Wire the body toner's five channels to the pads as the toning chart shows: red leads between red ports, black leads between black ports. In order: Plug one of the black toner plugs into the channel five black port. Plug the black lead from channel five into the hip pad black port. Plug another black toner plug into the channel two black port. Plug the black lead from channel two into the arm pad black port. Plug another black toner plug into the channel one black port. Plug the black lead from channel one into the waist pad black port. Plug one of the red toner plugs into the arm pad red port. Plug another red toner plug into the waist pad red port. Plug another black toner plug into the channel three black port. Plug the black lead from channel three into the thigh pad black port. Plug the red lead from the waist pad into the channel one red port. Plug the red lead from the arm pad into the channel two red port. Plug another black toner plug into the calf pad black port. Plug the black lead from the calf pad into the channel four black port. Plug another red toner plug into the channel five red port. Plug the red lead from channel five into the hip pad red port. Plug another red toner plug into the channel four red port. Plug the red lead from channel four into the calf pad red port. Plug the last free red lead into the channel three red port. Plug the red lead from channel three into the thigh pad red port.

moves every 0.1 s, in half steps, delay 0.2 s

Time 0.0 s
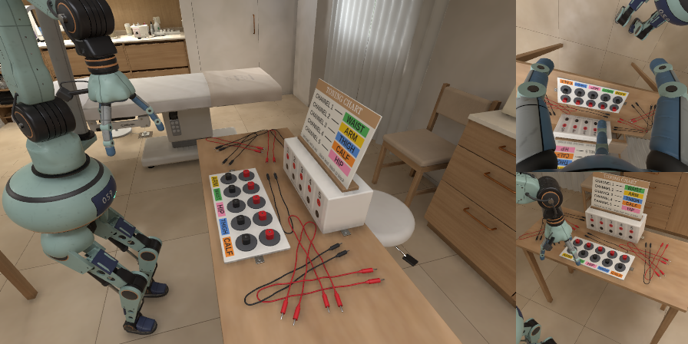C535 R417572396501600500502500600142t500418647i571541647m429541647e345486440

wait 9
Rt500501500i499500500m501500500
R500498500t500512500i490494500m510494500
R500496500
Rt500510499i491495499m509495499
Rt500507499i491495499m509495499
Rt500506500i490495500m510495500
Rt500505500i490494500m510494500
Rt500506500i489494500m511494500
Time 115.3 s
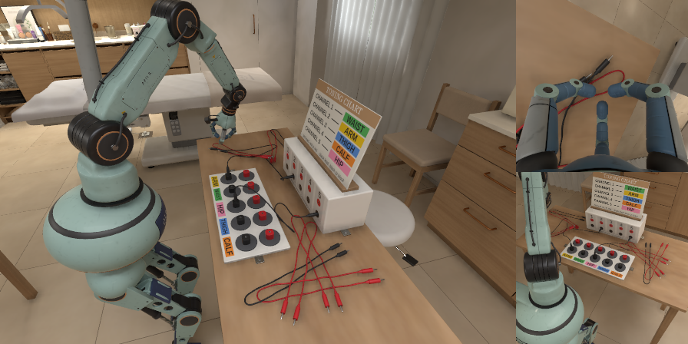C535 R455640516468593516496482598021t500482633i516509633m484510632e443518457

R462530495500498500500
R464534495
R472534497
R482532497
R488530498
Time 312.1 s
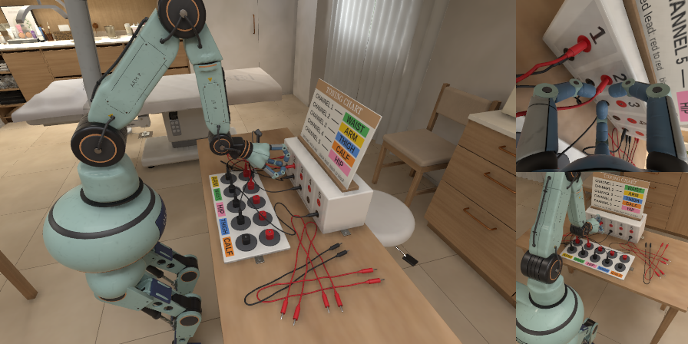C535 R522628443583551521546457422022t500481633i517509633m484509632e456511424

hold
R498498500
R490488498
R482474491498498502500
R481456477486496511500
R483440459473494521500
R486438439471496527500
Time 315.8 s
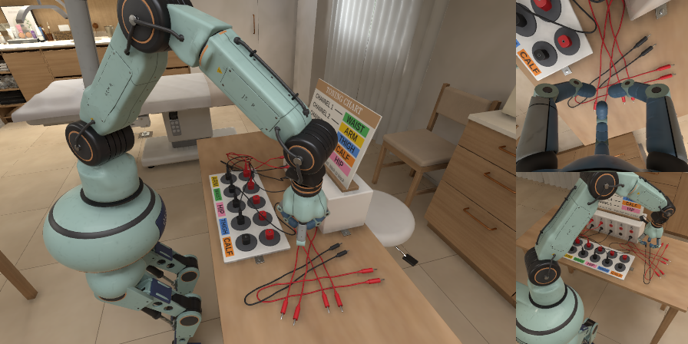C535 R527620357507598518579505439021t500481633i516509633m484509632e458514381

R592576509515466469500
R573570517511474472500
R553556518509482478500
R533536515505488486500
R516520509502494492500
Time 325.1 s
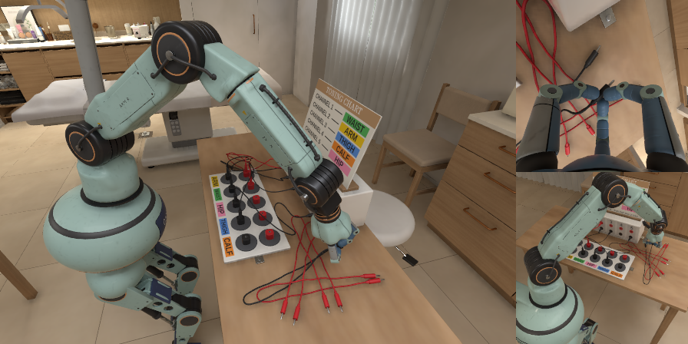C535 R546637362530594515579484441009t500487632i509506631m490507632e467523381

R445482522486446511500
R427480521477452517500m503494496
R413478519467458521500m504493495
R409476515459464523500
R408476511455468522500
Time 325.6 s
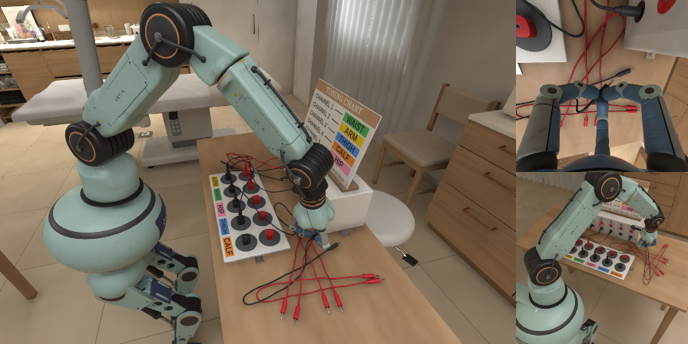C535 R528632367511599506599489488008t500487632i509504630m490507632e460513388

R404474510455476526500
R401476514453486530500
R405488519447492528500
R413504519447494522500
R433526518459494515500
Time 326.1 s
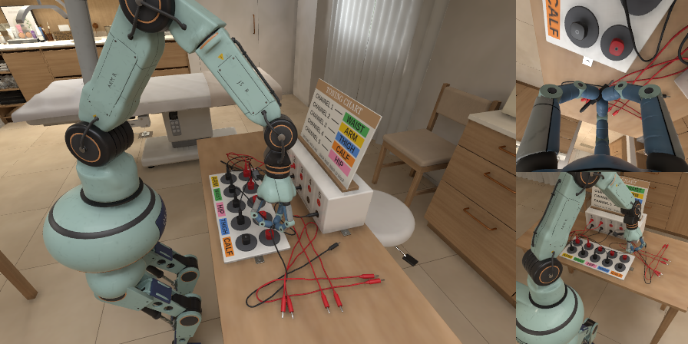C535 R504627369492595469599511508008t500487632i509504630m489507632e450504402

R449542516474492511500
R470536513486494507500i501501501m503494496
R486520507494498506500t500504497i502502502m502495497
R494508502
Ri501501501
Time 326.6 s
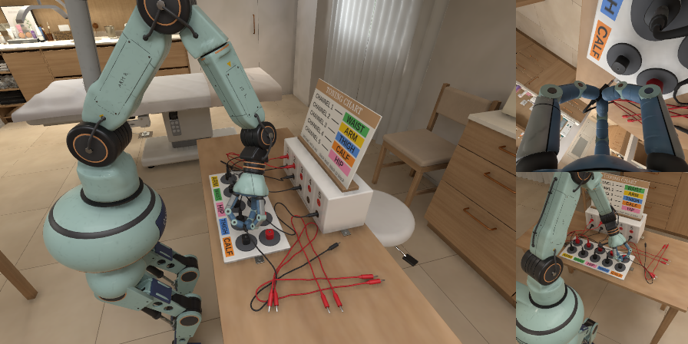C535 R489634373484581444596525509008t500487632i509504631m489507632e456508409

hold
hold
hold
R498506510
R497512514
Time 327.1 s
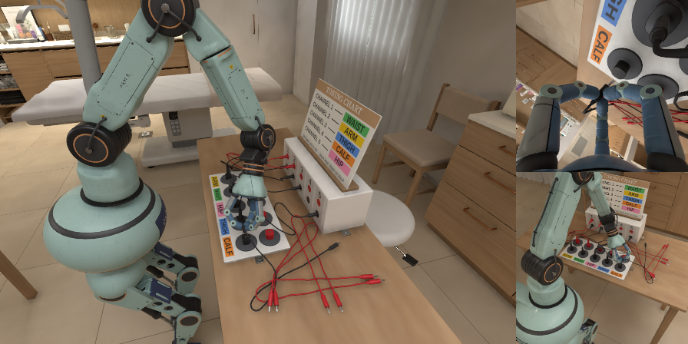C535 R489634373484581444596525509009t500487632i510505631m489507632e456508409

R500516504
R504518492
R504516488
R504510490
R502506496
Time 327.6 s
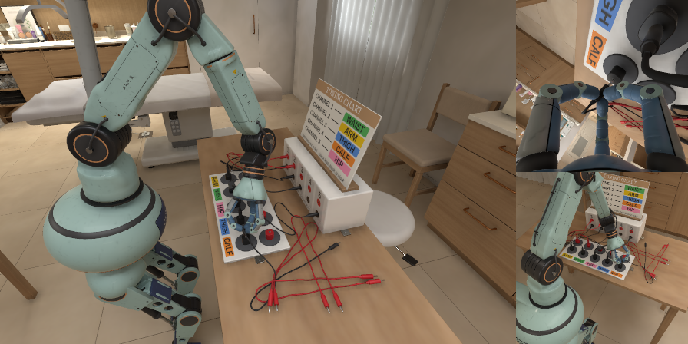C535 R489639373484581444596525509009t500487632i510505631m489507632e459511409

R502506500
R502502504504498500500
R500500508508494500500
R498500508508494502500i497499498m504495496
R500502510508494502500i498499498m504496497
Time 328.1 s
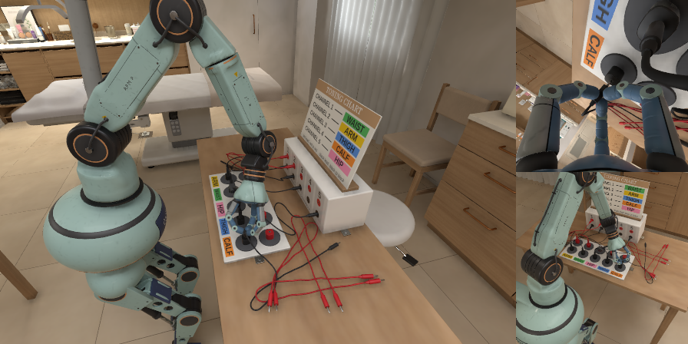C535 R489639374485583446596525512009t500487632i510505631m488506632e459510409

R502504512510494500500i497499498
R500504512508496500500t500505497m505495496
R500506508504498502500m506495496
R500508506
R500506502502500500500i499499499m507497496
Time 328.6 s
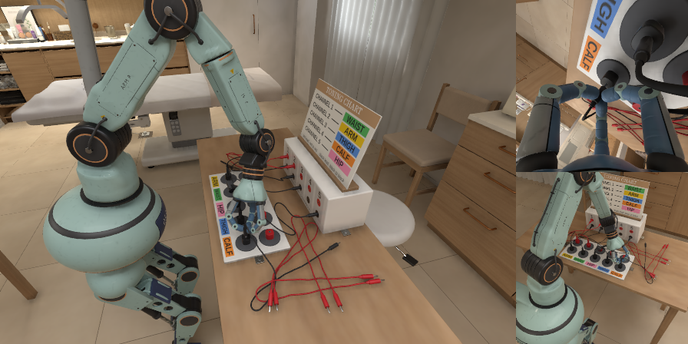C535 R490640376486586450595526517007t500487632i507504629m488506632e458509408

R500504498
hold
R498504498
hold
hold
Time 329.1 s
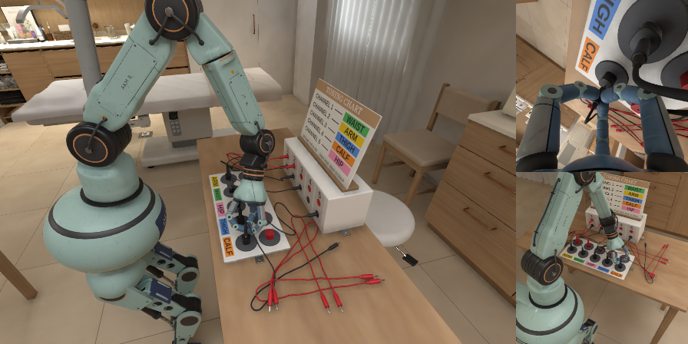C535 R490640376486586451595525518006t500488632i506503628m490508632e458510408

R500506500t500506497i497499498m509493494
R500512500t500509495i494497496m512491491
Rt500506497i497499499m508493494
Rt500500499i504503503m501498498
Rt500496500i509505505m496501500
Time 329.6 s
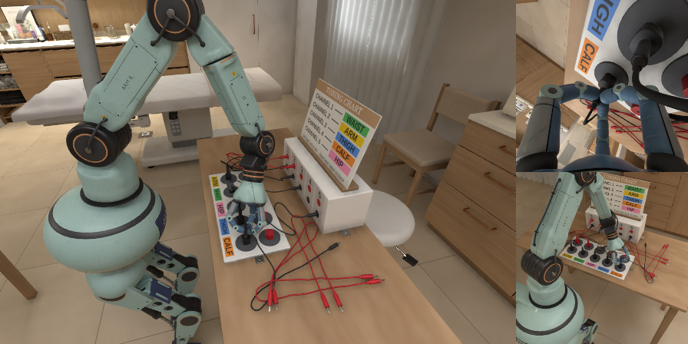C535 R490641376486586451595525517005t500488632i505503627m489508632e459510408

Rt500495500i510506505m495501500
Rt500495501m495501501
R498498500t500498501i503502501m498501501
R496480496
R496466492t500501500
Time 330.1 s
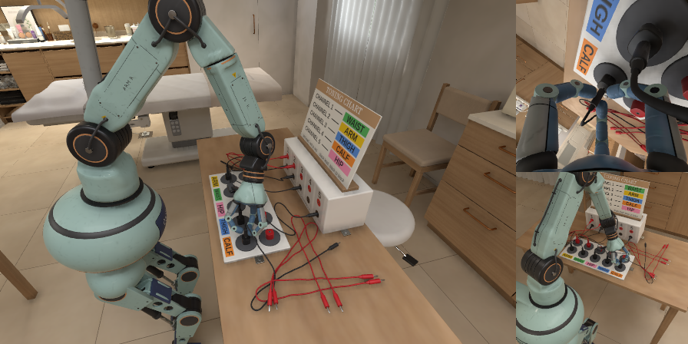C535 R489642376486586451595525517019t500482632i515509632m484508632e459510408

R496474494
hold
hold
Rt500505500i496497500m505497500
hold
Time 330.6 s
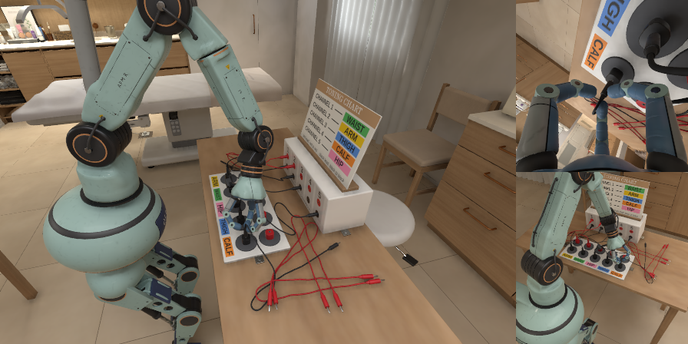C535 R489637375486586451595525518019t500483632i515509632m485509633e455507408

Rt500504500i496497500m505497500
Rt500504500i496498500m505497500
Rt500504500i499500500m501500499
Rt500504500i500501500
Rt500503497i494497496m507496495
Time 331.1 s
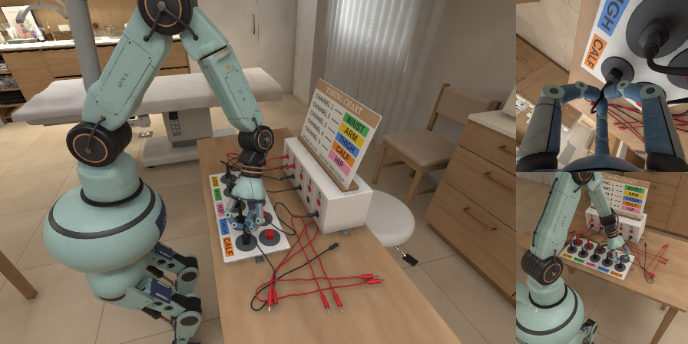C535 R489637375486586451595525517007t500490633i511506633m490506634e455507408

Rt500509492i484491488m517490487
Rt500515486i477486477m524486477
Rt500518485i475486475m526485474
hold
R498506500i480489481
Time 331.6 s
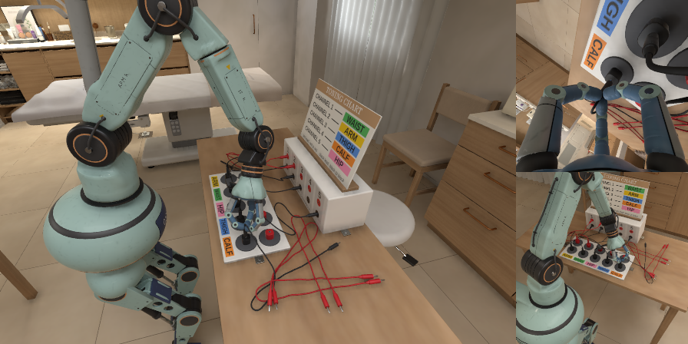C535 R489637375486586451595525517001t500492632i506503628m491505633e455507408

R498512500i480488482
R500518500
R500522500
R498524500
R498524500
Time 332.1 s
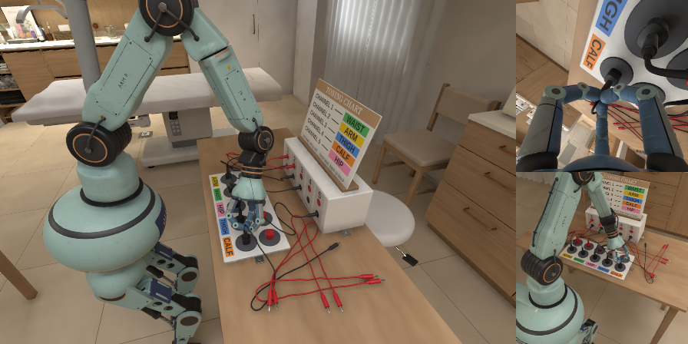C535 R489638375486586451595525517001t500491632i505503628m491505632e456508408

R498524498
hold
R496524496
R496522496
R496510496
R496500496i481490484m525487476
Rt500513490i487493490m519490483
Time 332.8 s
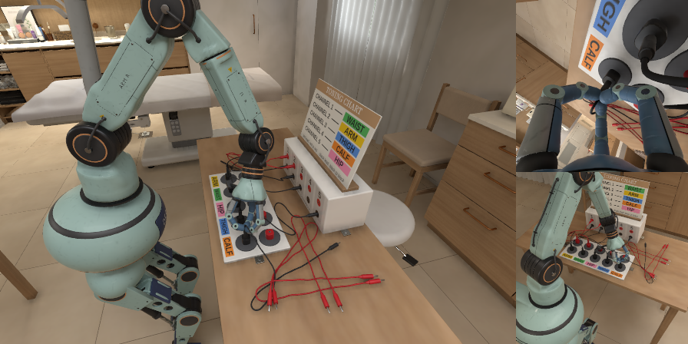C535 R489638375486586451595525518001t500490632i505502628m491504632e456508408

R498506498t500501496i500500499m505498494
Rt500492500i510506504m494504499
Rt500491501i512507505m493505500
R500496506t500491502i512507506m492505502
R503488516t500497501m496503502
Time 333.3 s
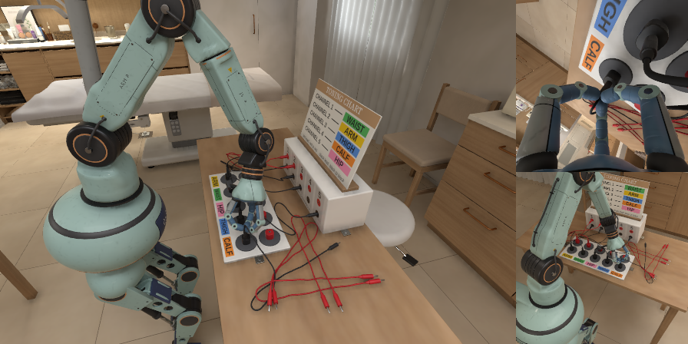C535 R489639375486586451595525517012t500484632i511506630m487507631e456508408

R505486516i502501501m499501501
R504490512i499499500
Ri498499499
hold
R500500500
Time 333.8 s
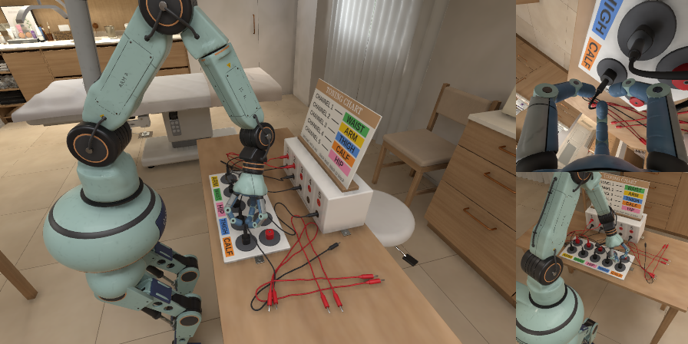C535 R490636378486586451595525517021t500481633i516509633m484509633e455507409

hold
R500498502
R504490510
R507476518
R518442505506508492500
R529414483513516482500
R551416466523524481500
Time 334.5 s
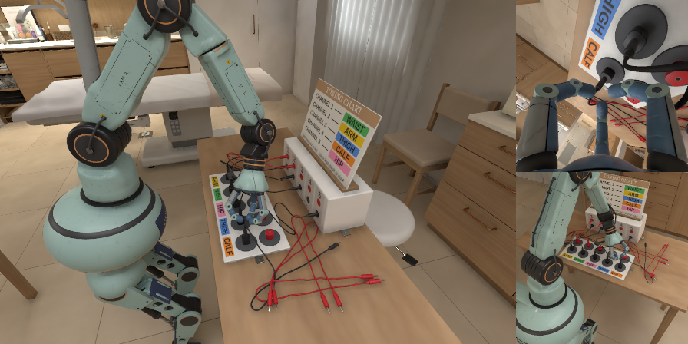C535 R492630381487587453596523516021t500481633i516509633m484509633e450504409

R576438461533526485500
R594466457540524487500
R602488456546520488500
R602510456549514486500
R600528456547508482500
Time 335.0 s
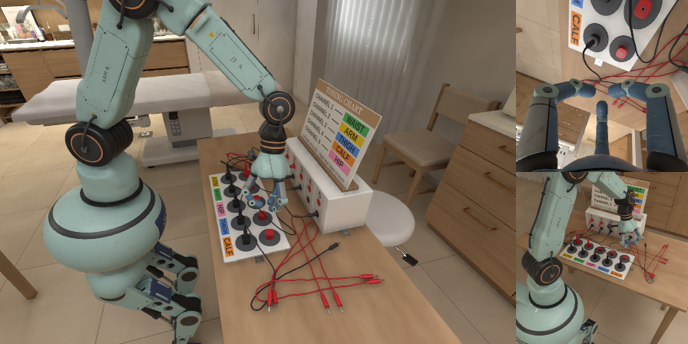C535 R510615372492598481600508500021t500481633i516509633m484509633e449502398

R594544459547504478500
R589558465547500476500
R581574477539496477500
R574584489531496481500
R560576502519496487500
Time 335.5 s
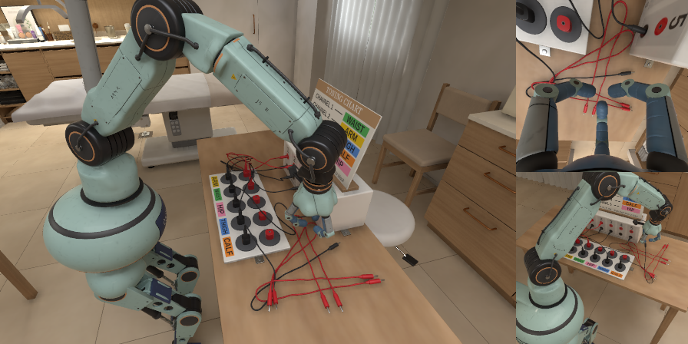C535 R537625362510596525599491495021t500481633i516509633m484509633e465523379

R544564508510496490500
R524542509504496494500
R510524506
R504510504
hold
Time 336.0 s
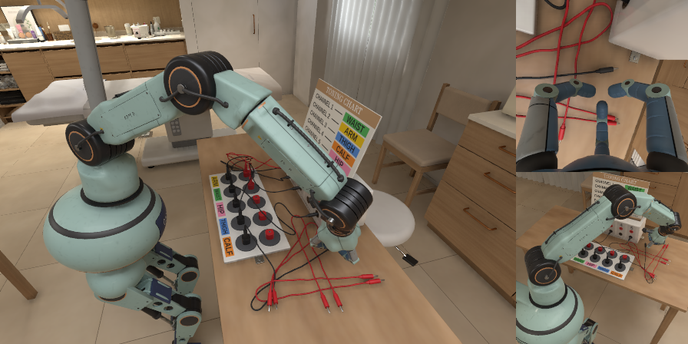C535 R549640363517591537598483498021t500481633i516509633m484509633e473537373

hold
hold
R499510520500506500500
R501520540500514500500
R500524542500516500500
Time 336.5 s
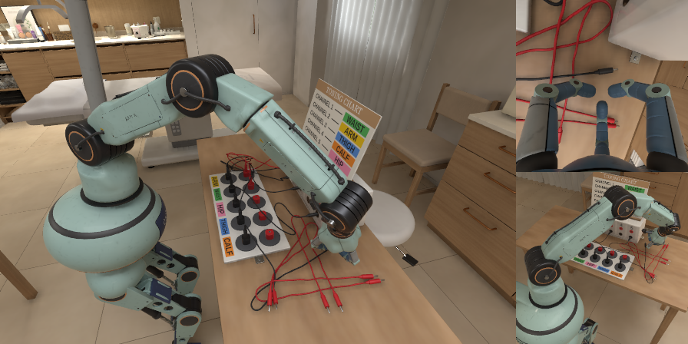C535 R550642364518591537598482496021t500481633i516509633m484509633e474537374

R501524532500516500500
R499526520500512500500
R500526512500506500500
R500522508500504500500
R500516502
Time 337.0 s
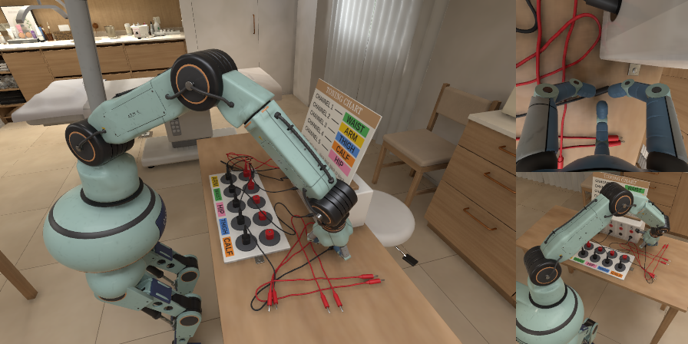C535 R550649372522591535597483484021t500481633i516509633m484509633e475537378

R502508490
R507504476498500502500
R509502468498504504500
R509500468498510504500
R507500472498516502500
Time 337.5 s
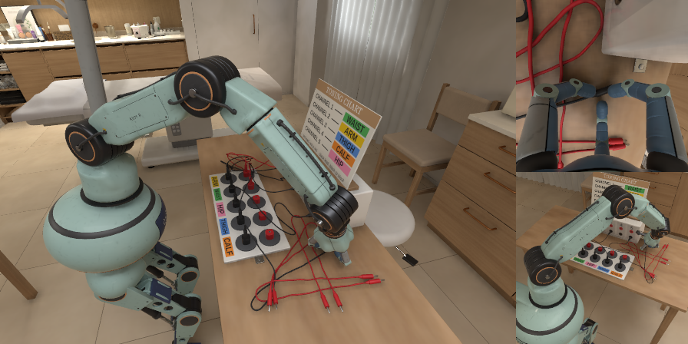C535 R551651368521592534597484483021t500481633i516509633m484509633e476540376

R507500478498520502500
R505500482498520502500
R505500484500520502500
R505500484500522502500
R505500484498522500500
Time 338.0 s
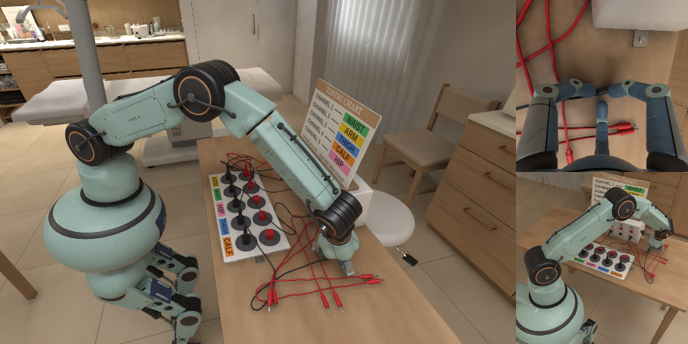C535 R553651362525593528592486464021t500481633i516509633m484509633e475541375

R505500484498522500500
R505500486500522502500
R502500492500514502500
hold
R500500500
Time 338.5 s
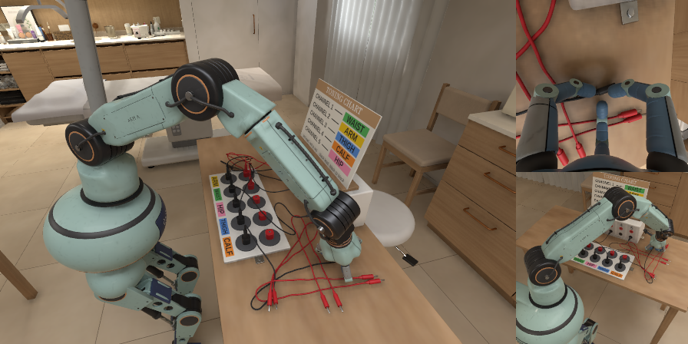C535 R554651358528593523585487449021t500481633i516509633m484509633e475540375

hold
R500500500500502500500
R502500498500512500500
R504500496500522500500
R506500494500526500500
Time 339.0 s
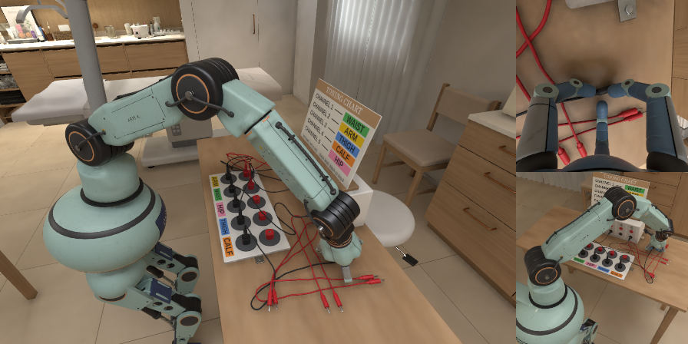C535 R554651358529593522583487446021t500481633i516509633m484509633e475539375

R506500494498526500500
R504500496498528500500
R504500496500528500500
R504500496500526500500
R504500498500526500500
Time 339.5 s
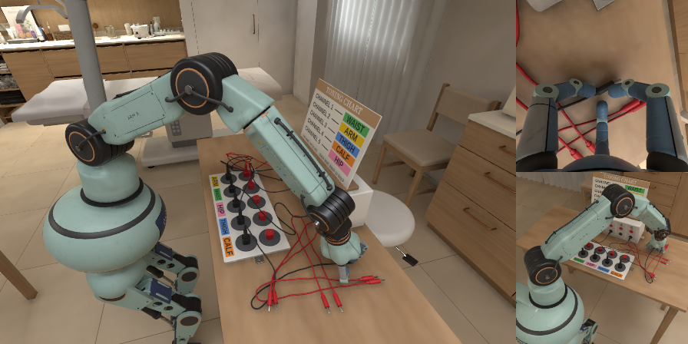C535 R556651356534593513565487425021t500481633i516509633m484509633e474537377

R502502506500518500500
R500504512498508500500
R498508510
R498510506
R500510502
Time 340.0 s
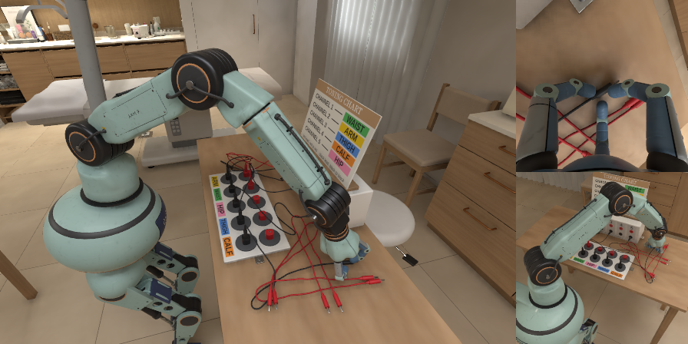C535 R556652358535593508556486418021t500481633i516509632m484510633e475536379

Ri500500501
hold
Rm499499501
Ri500500502
R498504502
R500500502502502500500
R502500502502508500500
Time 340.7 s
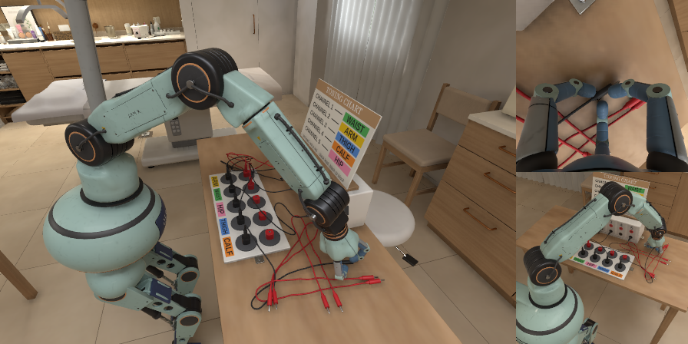C535 R556652358536593508556486418021t500481633i516510632m485509632e475536379

R502500502500516500500
R504500504500520500500i501500502
R504502504500518500500
R502506502500510500500i501500501
R500512502
